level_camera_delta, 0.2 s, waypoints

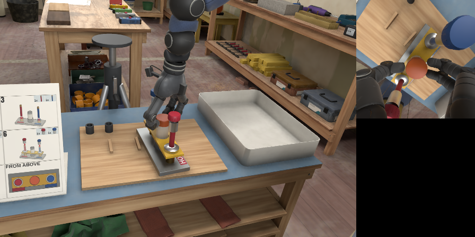R -5 464 783, -11 99 9, 55 -1 83, 47, tips 0 -35 157, 15 34 161, -15 35 161. Camera 582, 5 50 87, 100 -9 0

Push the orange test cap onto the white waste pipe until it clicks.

R500470500500500501522t500487519i500509515m500509516
